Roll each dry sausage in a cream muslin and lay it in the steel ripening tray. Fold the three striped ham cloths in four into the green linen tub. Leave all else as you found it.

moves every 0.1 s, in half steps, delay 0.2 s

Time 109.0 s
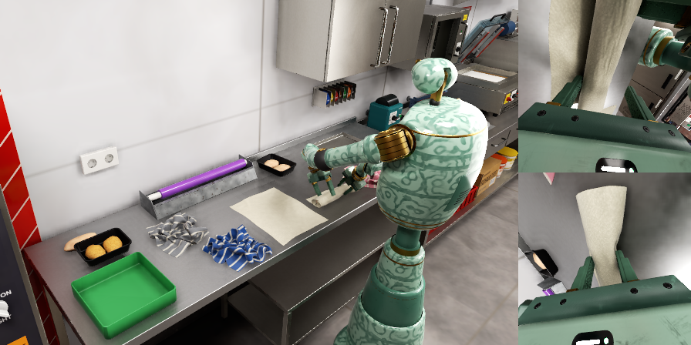C529 R613772705463583541555556438040e700724711 L592770683537583459555444438078e576698638

R502504498478500479500 L492482507521500519500
R503504496478500479500 L495482505524500521500
R503506496476500479497 L498488502526500522500
R503506496476500477500 L500494500524500521500
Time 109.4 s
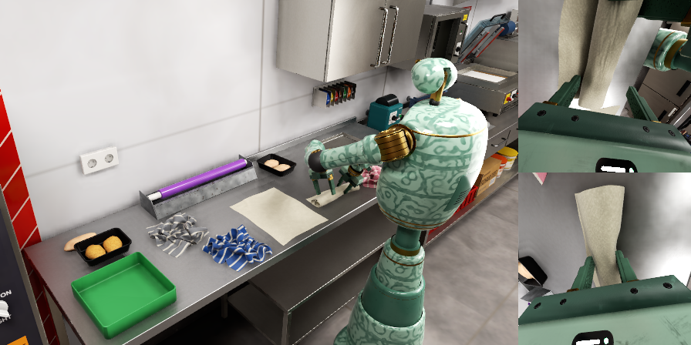C529 R613771705475593528562538431039e696723711 L591767684526592471561461432084e570696632

R505506497476498477500 L500500498522500521503
R505508497476498477500 L500502498522500521500
R504508499476500479500 L502502498524502521500
R505508497476500479500 L502500500524502521500
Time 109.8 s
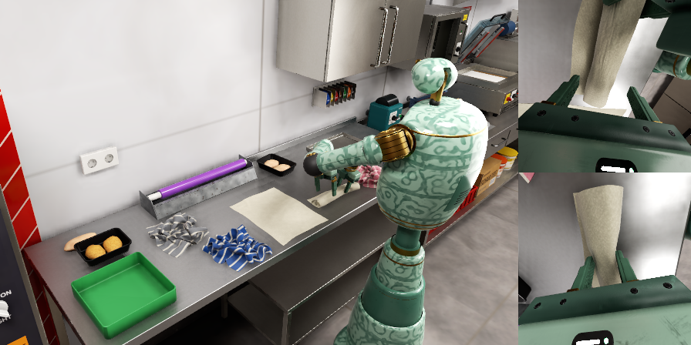C529 R613771705488598513566517427039e691721712 L591766684511599488566484427087e564696624

R505508497474500476500 L500500500524500521500
R505508497474500476500 L500500498524500521500
R505508497476500479500 L500502498524500523500
R505508497478500479500 L500500498524500523500
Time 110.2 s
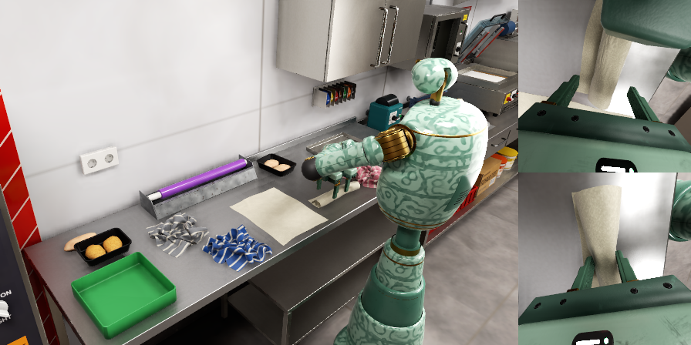C529 R613771705503600496567495426039e685718712 L591766684496600506566507426087e562697618

R506508499478498479500 L500500498524500521497
R504508499478498479500 L500502500524500521500
R504506499478500479500 L500508502524500521497
R505506497478500477500 L495516505524500523500
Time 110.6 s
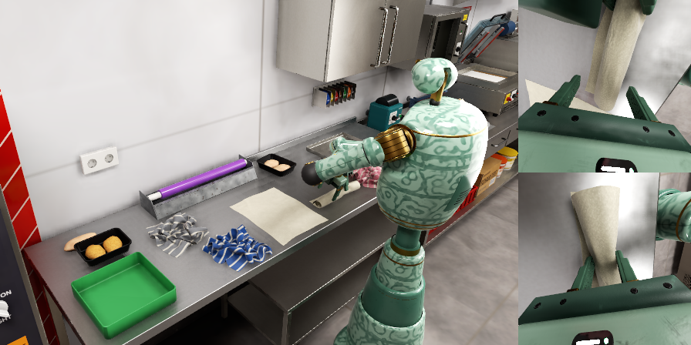C529 R614771704517597480565474428039e677714712 L591766684480595523564531429084e562700613

R505506497478500479500 L492520507524500521497
R502504498478500479500 L492518507519500516500
R504504499479500481500 L495514505512502511497
R505504497486500487500 L499510504e504502503
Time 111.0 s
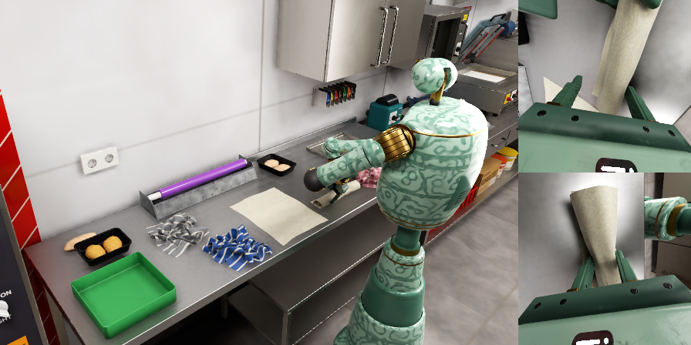C529 R614771704530590467560456433039e668709710 L590768685467587537558549435078e564705609

L502508498502500502497e502500502
L505504495
L506504493500500500497
hold
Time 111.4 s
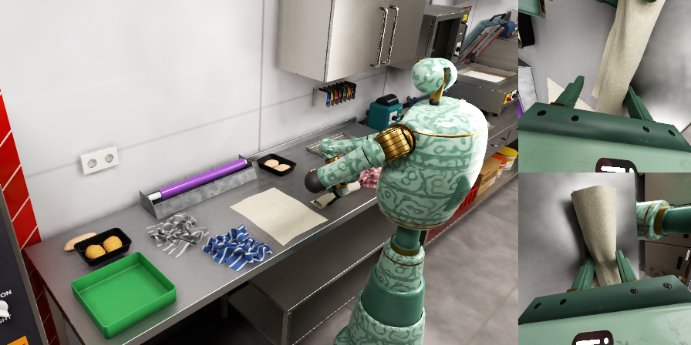C529 R614771704537583458555444438039e659702706 L590771686463583542555556438072e565706609

L500502498500500500497
hold
L500500500500500500497
hold
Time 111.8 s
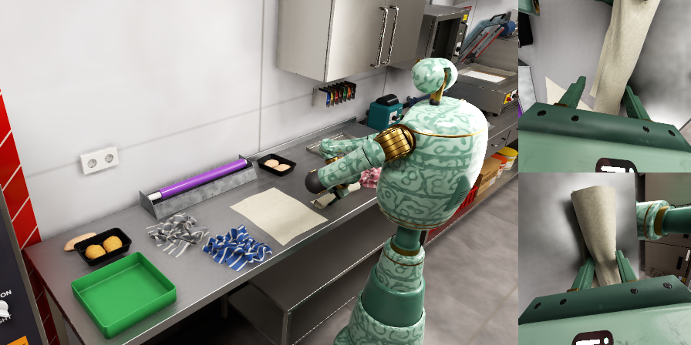C529 R614771704537583458555444438039e659703706 L591771685463583542555556438066e565707608

L500498502500500500497
hold
L500498502502500500497
hold
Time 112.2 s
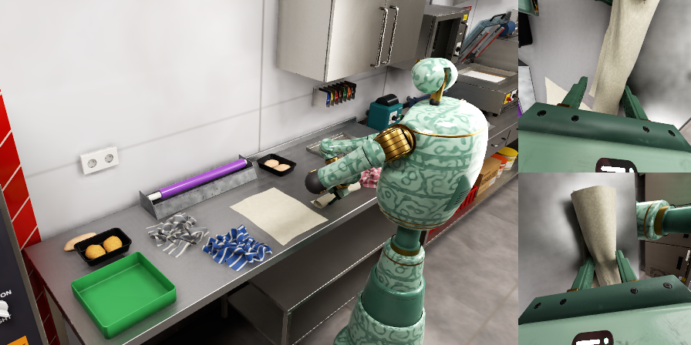C529 R614771704537583458555444438039e659703706 L591771685463583542555555438060e565707608

L500500500500500500497
hold
L500498502500500502497
hold
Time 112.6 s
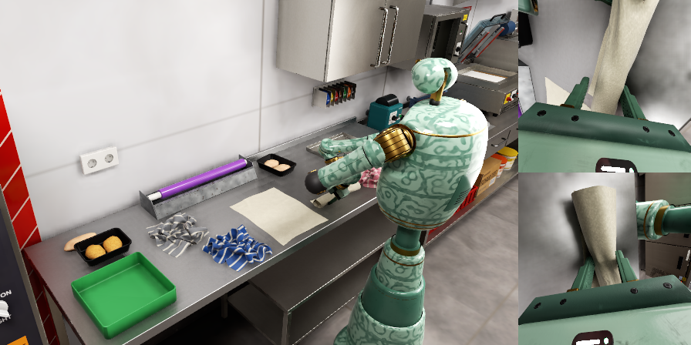C529 R614771704537583458555444438039e659703706 L591772685464583542555555438055e565707608

L500498500500498500497
hold
L500498500502500500497
hold
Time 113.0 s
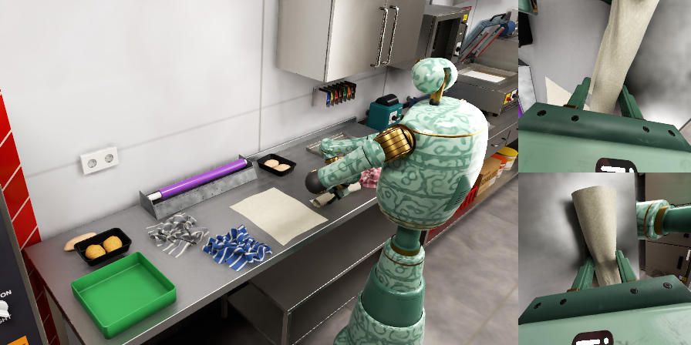C529 R614771704537583458555444438039e659702706 L591772685463583541555556438050e566707608

L500498502500500500497
L500498502
L500498502500500500497
hold
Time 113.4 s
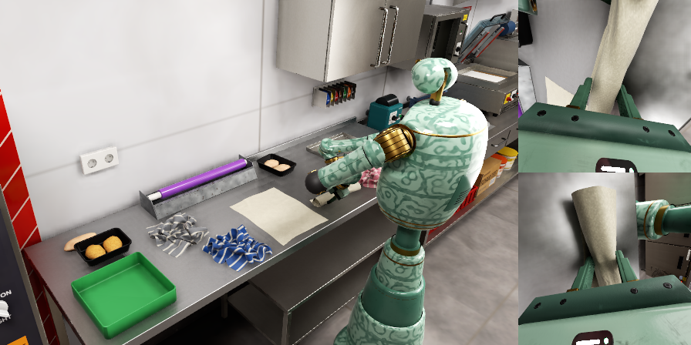C529 R614771704537583458554444438039e659702706 L591771685463583541555556438045e566707608

L500498500502500500497
hold
L500498502502500500497
hold
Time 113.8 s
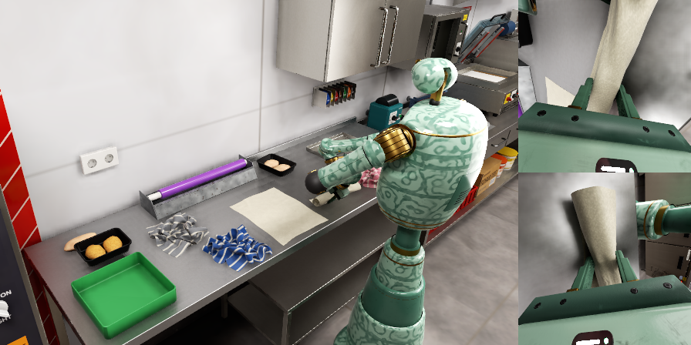C529 R614771704537583458554444438039e659702706 L591772685463583542555556438042e566707608

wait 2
R507504495500496502519 L499498504500496498500
R509502494498496502531
R510498492498496502500 L497496504
R509496496500498500506 L500498500500498500497
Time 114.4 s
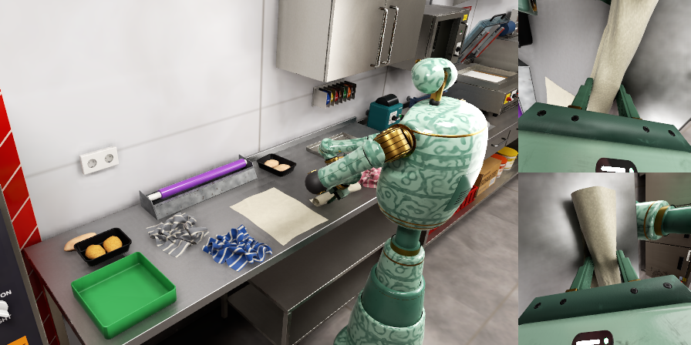C529 R615771704537583459555444438057e659703706 L591772685463583541556555438041e566707608

R505496497
R502496498500500500503
R500494500504500503500 L500498498493498492500
R497492504509500508506 L502500498485498485500
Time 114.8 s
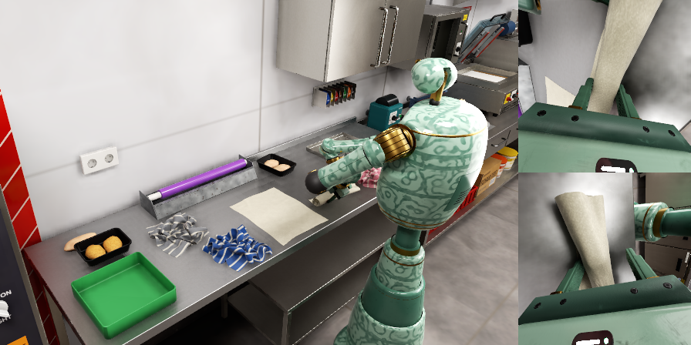C529 R615770703537583459556444439077e662705707 L590771685463583541556555438040e566707609

R494486507514500513500 L502500500479500481500
R494480507517500516503 L504500499478500479500
R495482505519500516500 L502498498479500481500
R498488502519500518500 L502498498479500481500
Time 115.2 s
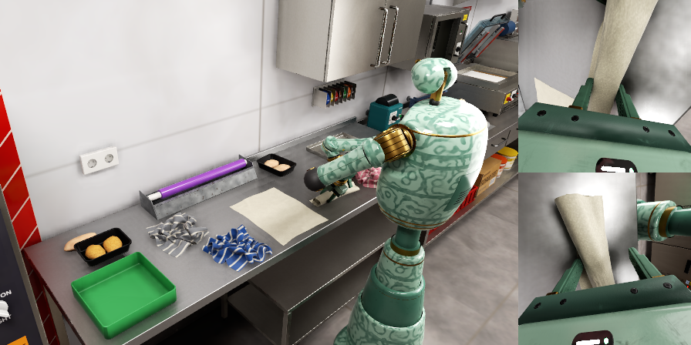C529 R615769704533587464559451436083e666708710 L590772685470590533561544434040e565705610

R500494500519500518500 L502498498479500481500
R502498500519500516500 L502500498478500479500
R500500500519500516500 L502498498478500479500
R498500500519500518500 L502498498477500481500
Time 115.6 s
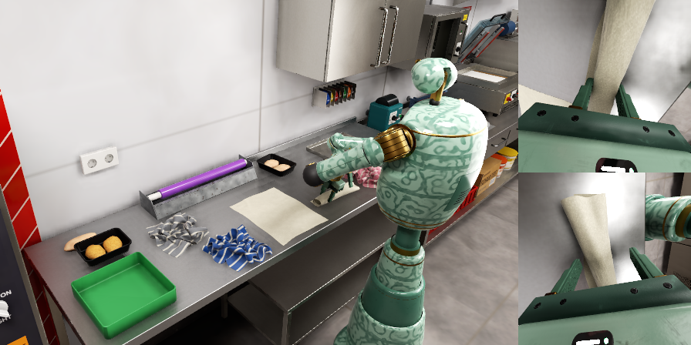C529 R614766705520596478565471430086e674712713 L591772685485597517566523428040e564702614

R500498500519500518500 L502498498479500481500
R502496498519500518500 L500498498479500481500
R502496498519500516500 L502498498479500481500
R503498496519500516500 L502498498479500481500
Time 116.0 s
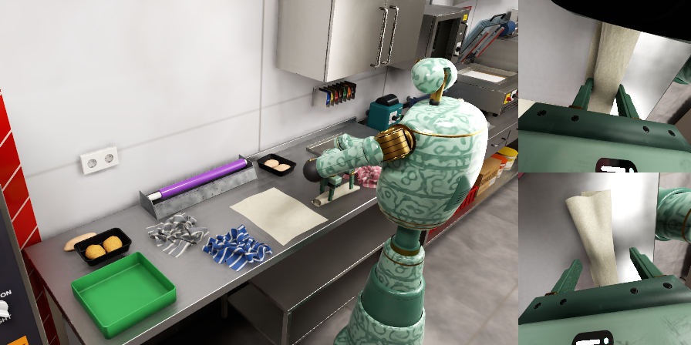C529 R614766705507599492567489427086e681715714 L591772684499600501568502426040e564700618

R503498496519500518500 L502498498479500481500
R505498495519500518500 L500498498478500479500
R505496495521500519500 L502498498478500479500
R505498495519500516500 L502498498479500481500
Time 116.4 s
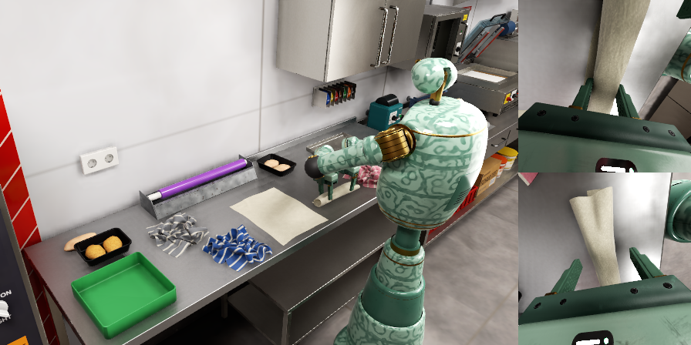C529 R614766704495600506568508427086e687718714 L591772684513598486566481428040e566698623

R503498495519500516500 L502498498479500483500
R503498495519500516500 L500498500479500481500
R505496497516500513500 L500498500479500481500
R505498497509500508500 L502498498481500484500
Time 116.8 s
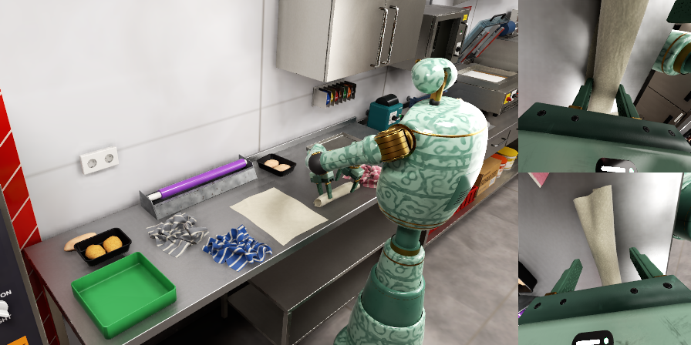C529 R615765703482596520566526429086e693721713 L592772684526592470562460432040e570698630

R502498498503500505500 L502498498488500489500
hold
hold
hold
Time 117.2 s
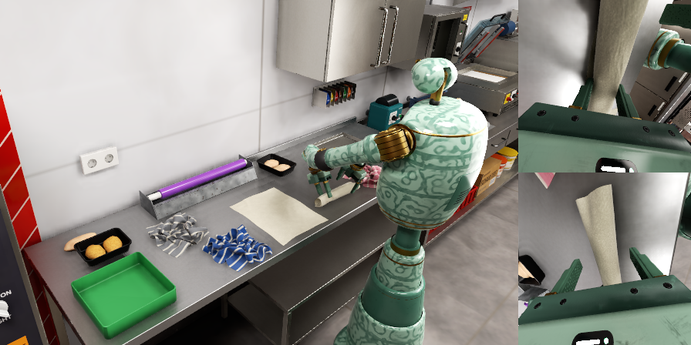C529 R616765703477594525564534431086e696722713 L592772684535585460558447438040e577698638

L501500496500502500516
R500500500 L504498493500502498530
L504494493
L503490495500500500506
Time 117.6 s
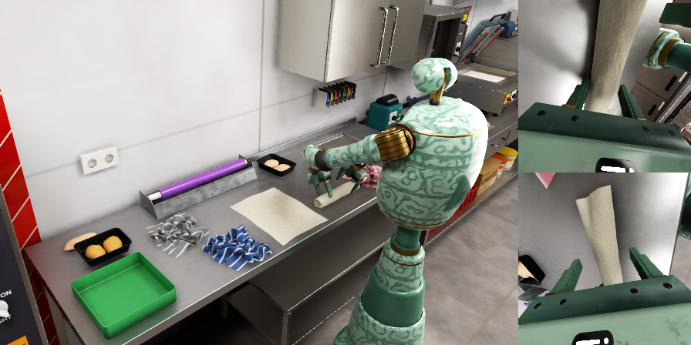C529 R616765703477594525564534431086e696722713 L592772683535585460557447437067e577698638

L500490500
L497490504500500500504
L494484507502500500500
L492476511504500503500
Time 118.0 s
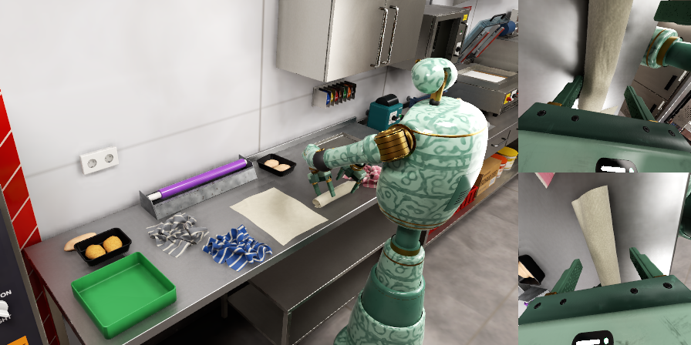C529 R616765703477594525564534431086e696722713 L592770683535585460557447437080e575697637

L487468514507500506500
L485464513511500508497
L481468502512500511500
L478474487514500513497
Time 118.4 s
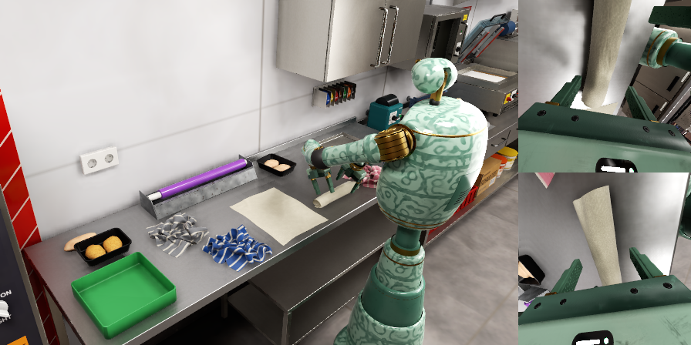C529 R616765703477594525564534431086e696722713 L590765685533587464558451435079e573695636

L474476478517500516500
L471474473519500518497
L469470473521500519500
R500500498 L469468471521500519497
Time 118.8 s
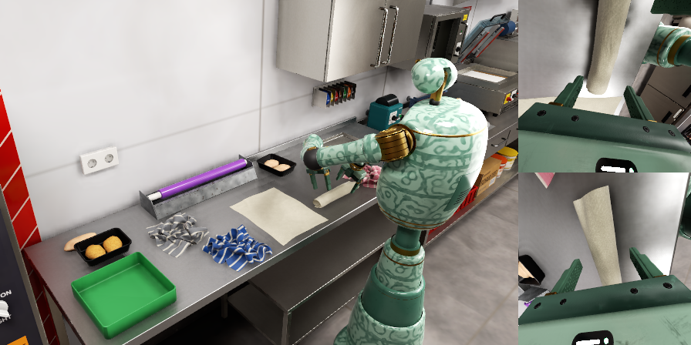C529 R616765703477594525564534431086e696722713 L585759683523594474563465430071e565692628

R493500492 L472466470519500518500
R486500487502500500497 L472464468519500516497
R479498481 L473462464517502516500
R478500479502502500500 L474462460516500513497
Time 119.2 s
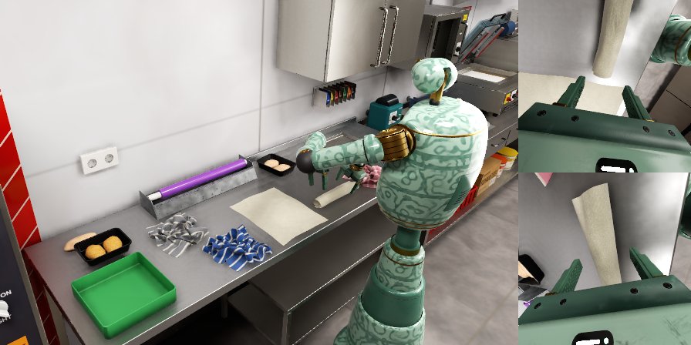C529 R615765702477594525564534431086e695722712 L579753677510599489566485427065e556688615

R476500479502502502500 L478462459516500513500
R478500479 L480464459516500513497
R478500479502500502500 L484464458514500513500
R478500479504500503497 L486466460512500513497
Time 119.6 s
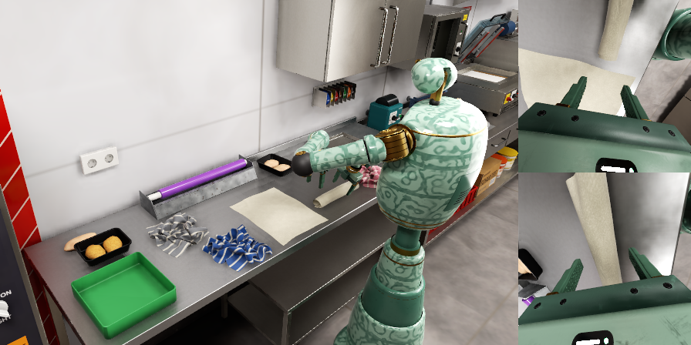C529 R610765698476594526563535431083e690722709 L573745669499600501567502426059e551684601

R479500481 L488468461512500513500
R483498484 L489472467510500510497
R489498492 L494482478507500506500
L498492491502500502497
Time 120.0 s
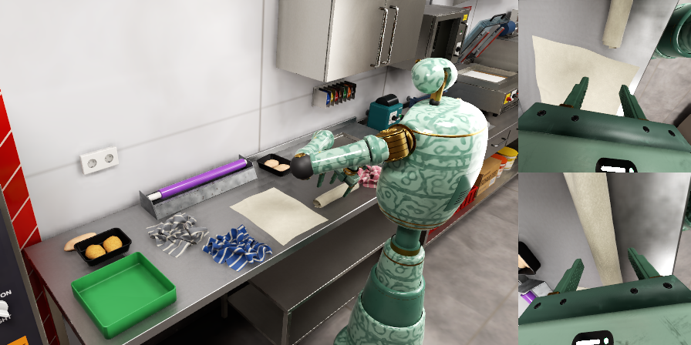C529 R605765694476593528562537431080e686722706 L570738661490599511566515426053e548680589

hold
L502500502500500500497
hold
R500500498 L500500500500500500497
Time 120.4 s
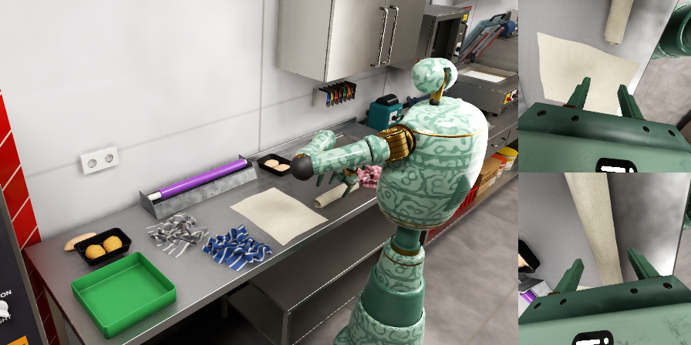C529 R604765693475593528562537431080e684722705 L569736659488598513566517427047e548679585

hold
L500500500500500500497
hold
R500500502502502500496
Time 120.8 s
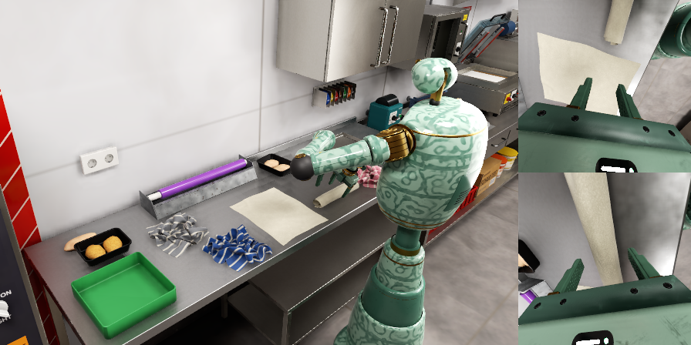C529 R604765693475593528562537431080e684722705 L569736659488598513566518427044e548679585

R494508509507502506500
R488518516510500510496
R488524516512500513496
R491520512510500510497
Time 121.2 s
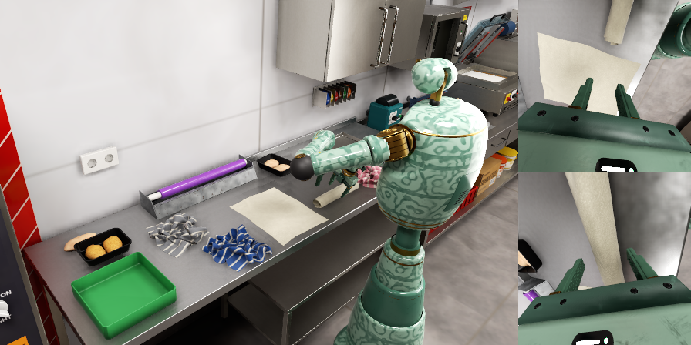C529 R603767694473591531561541432073e684722705 L569736659488598513566518427041e548679585

R494518509507500508500
R495514505504500503496
R498510500
R503504496500500500496
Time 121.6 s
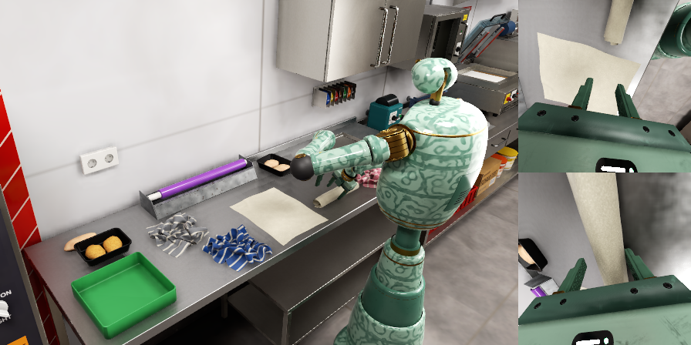C529 R602771697468587536558549435066e685722706 L569736659488598513566518427041e548679585

R506504493
R505504495500500500496
R503502496
R502500498500500500496
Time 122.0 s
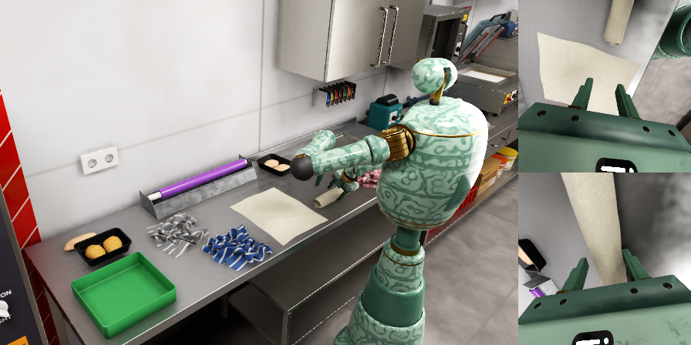C529 R602772696468587537558549435062e685722705 L569736659488598513566518427041e548679585

hold
R500498500500500500496
hold
R500500500500500500496
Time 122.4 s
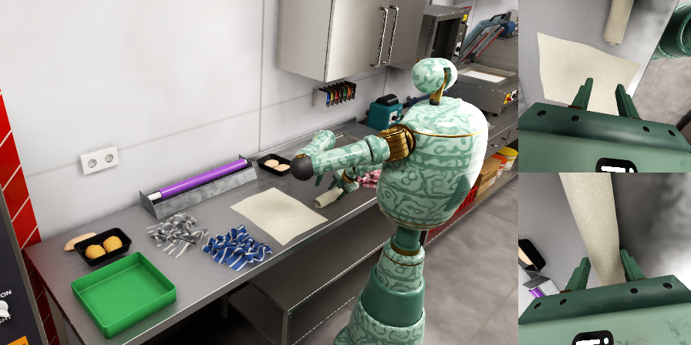C529 R602773696468587537558549435050e686723705 L569736659488598513566518427041e548679585

hold
R502500498500500500496
hold
R500500500500500500496
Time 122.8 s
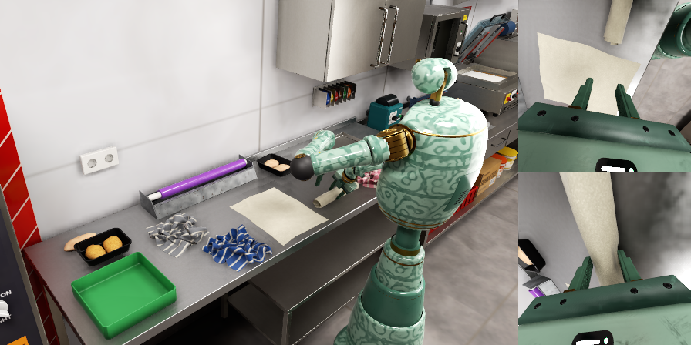C529 R602773696468587537558549435042e685723705 L569736659488598513566518427041e548679585

R500500500
hold
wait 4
R500486500
R500470500
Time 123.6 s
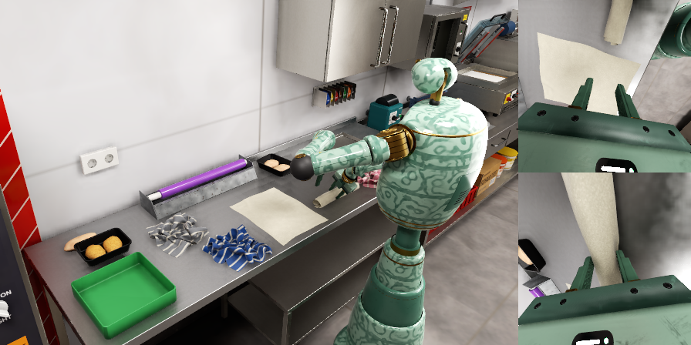C529 R602772696468587537558549435042e686723705 L569736659488598513566518427041e548679585

R500460500500500500496
R500456500
R502456500
R502456500
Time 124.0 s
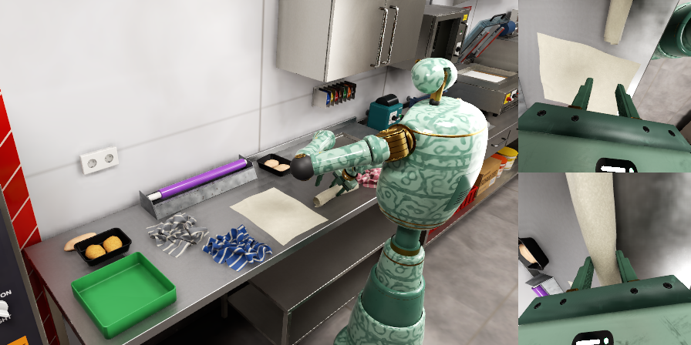C529 R602768696468588536558548435040e685723705 L569736659488598513566518427041e548679585

R502456502e495496505
R501456504
R502456511
R503456513
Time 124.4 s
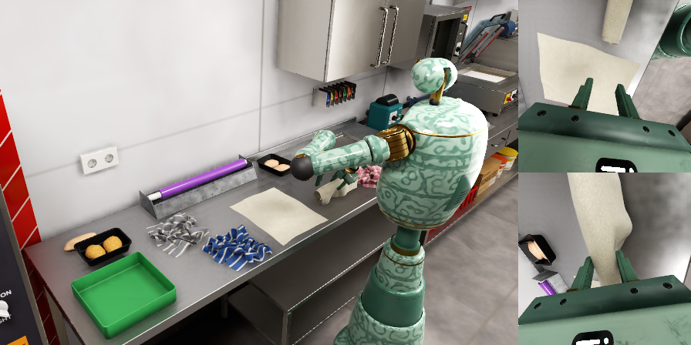C529 R602759696468587536558548435040e685722705 L569736659488598513566518427041e548679585

R507456518
R508454520
R509454524500500500500
R509456526
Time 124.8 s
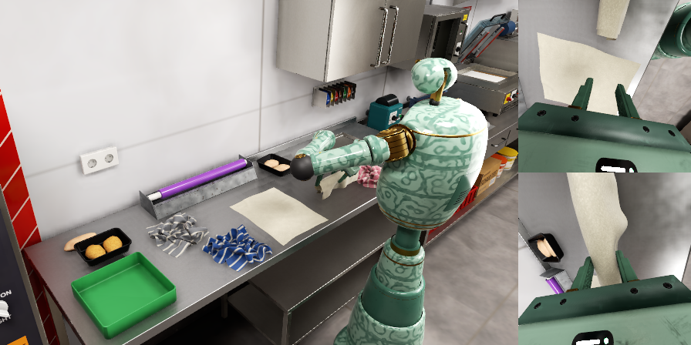C529 R603750699468587536558548435040e684722706 L569736659488598513566518427041e548679585

R510456531
R511458533
R511460535
R513462537
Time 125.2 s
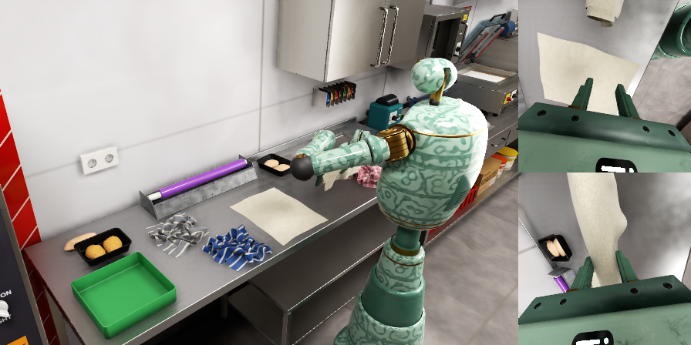C529 R605741704468588536558548435040e685721708 L569736659488598513566518427041e548679585

R514462540e505488524
R514464540
R514466542
R514470542
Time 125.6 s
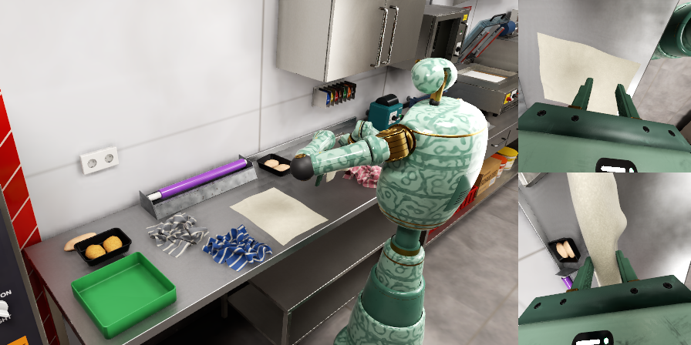C529 R607733712468588536558548435040e686719711 L569736659488598513566518427041e548679585

R514470542
R514472542
R514474540
R513478535
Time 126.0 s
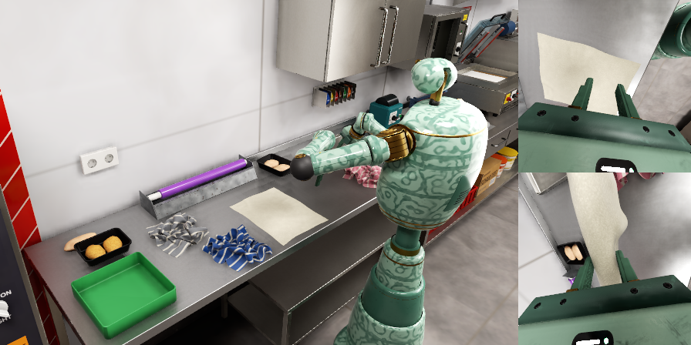C529 R610727721468588536558548435040e687717716 L569736659488598513566518427041e548679585

R508486522
hold
R500498500
hold
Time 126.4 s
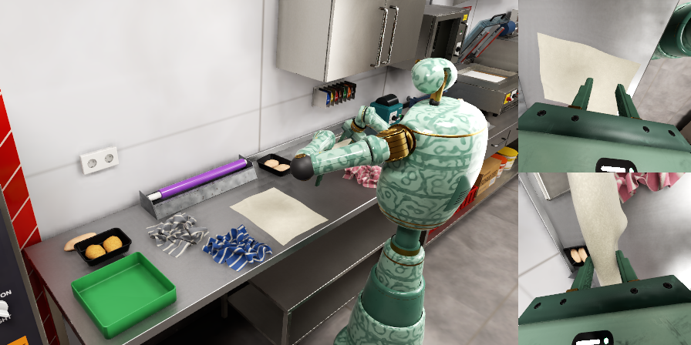C529 R612723727468588536558548435040e689714720 L569736659488598513566518427041e548679585

hold
hold
hold
hold
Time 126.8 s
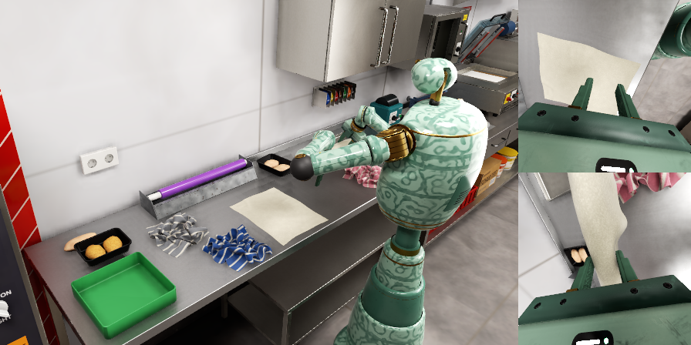C529 R612723728468588536558548435040e689714720 L569736659488598513566518427041e548679585

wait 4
B500499500
B501497500
B502496500
B502495500
B502493500
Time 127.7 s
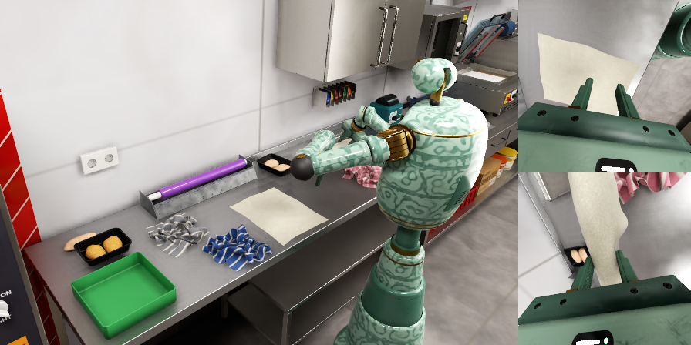C529 R612723728468588536558548435040e689714720 L570736659488598513566518427041e548679585

B502492500
B503491500
B503491499
B503490499
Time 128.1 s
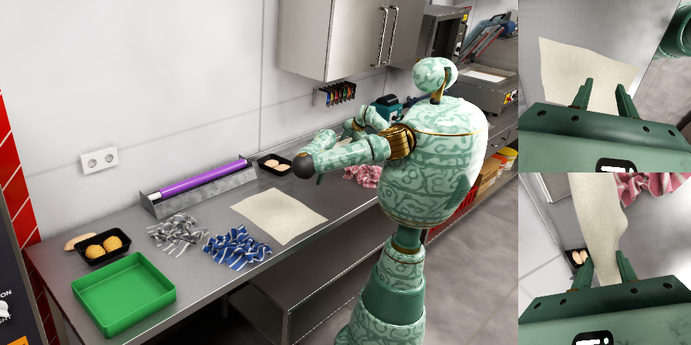C529 R614723731468588536558548435040e691714723 L571736662488598513566518427041e550679588

B503490500
B503490500
B503490500
B503490499
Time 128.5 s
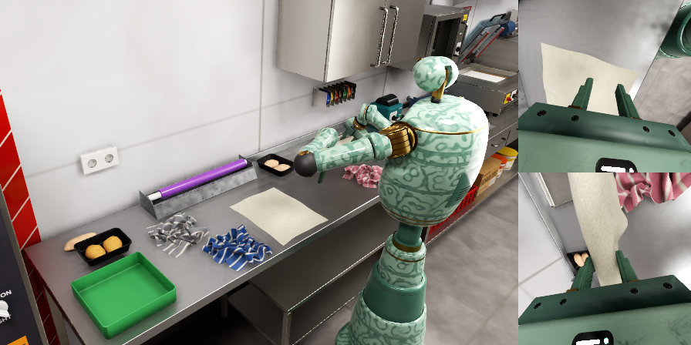C529 R616723735468588536558548434040e693714726 L573736666488598513566518427041e552679591

B504490500
B503491500
B503492500
B502493500
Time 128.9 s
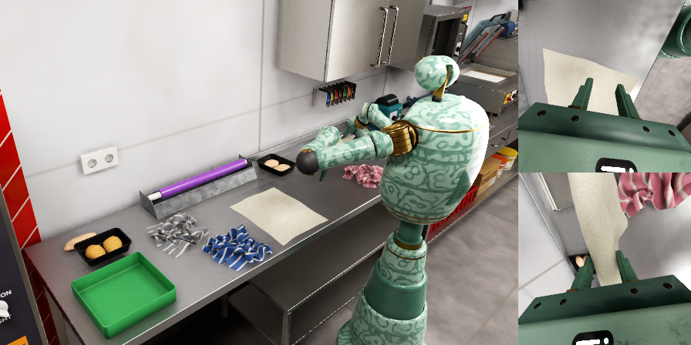C529 R619723739468588536558548434040e695714730 L576736670488598513566518427041e554679595

B502494500
B501495500
hold
B501498500
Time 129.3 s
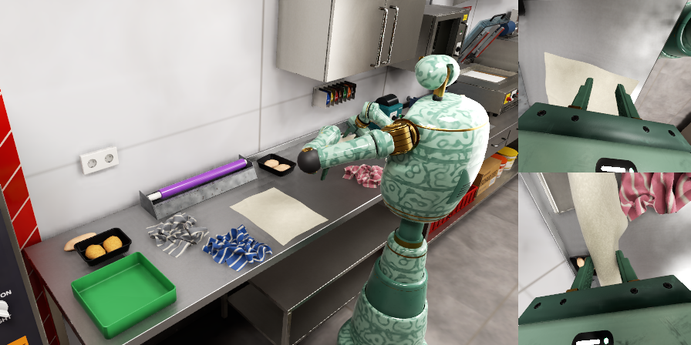C529 R620723741468588536558548434040e697714733 L577736673488598513566518427041e555679598

hold
hold
B500498500
B501496499
